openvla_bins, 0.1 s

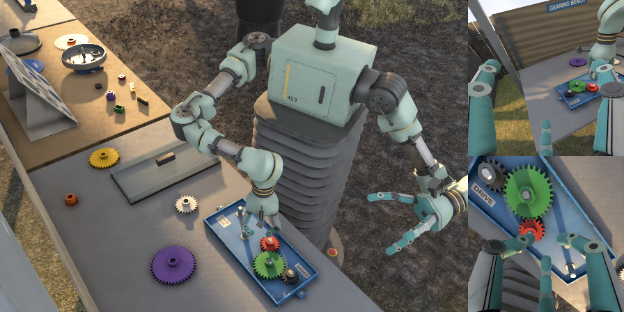R 77 212 1179, -1 79 62, -81 -37 46, 40, tips 0 -28 147, 24 14 147, -24 14 147. L 372 170 957, -93 35 -9, -35 -83 43, 142, tips 0 82 147, 71 -41 147, -71 -41 147. Base. Camera 1042, 2 -73 -68

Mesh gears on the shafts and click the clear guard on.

114 118 133 115 128 130 71 128 128 128 128 128 128 128 128 128 128 128 128 128 128 128 255 128 128 128 128 128 128 128 128 128 128 128 128
